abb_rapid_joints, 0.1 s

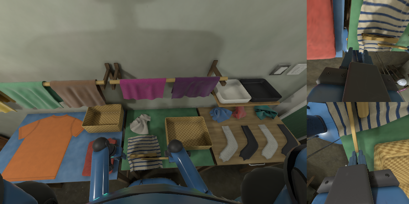R joints -21 -19 112 0 -93 -69, 298 -130 831, 0 0 -100, 100 0 0, 8. L joints 7 -19 120 15 -105 -3, 304 187 882, -5 -26 -97, 1 -97 26, 33. Torso joints 765. Base. Head -3 52. Camera 106 -4 1684, 62 -3 -78, -5 -100 0
T_ROB_R: MoveAbsJ [-21.5,-19.1,112.2,0.0,-93.4,-68.6], vmax, fine, tool0;
T_ROB_R: g_MoveTo 7.9;
T_ROB_L: MoveAbsJ [6.9,-19.0,119.9,14.9,-105.0,-3.4], vmax, fine, tool0;
T_ROB_L: g_MoveTo 32.6;
Set_torso [764.8];
Set_base [0.0,0.0,0.0];
Set_head [-3.0,51.6];

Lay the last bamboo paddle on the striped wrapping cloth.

T_ROB_R: MoveAbsJ [-27.3,-17.3,110.9,-0.1,-93.5,-62.3], vmax, fine, tool0;
T_ROB_R: g_MoveTo 0.0;
Set_base [-0.1,0.0,0.0];
